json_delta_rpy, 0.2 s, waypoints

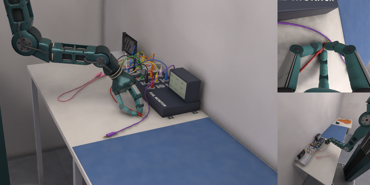R 333 -366 16, -7 -72 -69, -90 -26 36, 9, tips 0 -13 151, 10 5 151, -12 7 152. Base. Camera -589 -1072 677, 71 54 -45, 63 -77 6

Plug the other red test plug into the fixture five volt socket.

{"arm": {"position": {"x": -0.8, "y": 0.9, "z": -2.8}, "rotation": {"roll": 0.4, "pitch": 0.2, "yaw": -0.1}, "grip": 0.00, "thumb": {"thumb_x": 0.0, "thumb_y": 5.3, "thumb_z": -2.0}, "index": {"index_x": -5.4, "index_y": -3.1, "index_z": -2.3}, "middle": {"middle_x": 7.5, "middle_y": -4.7, "middle_z": -4.2}}}
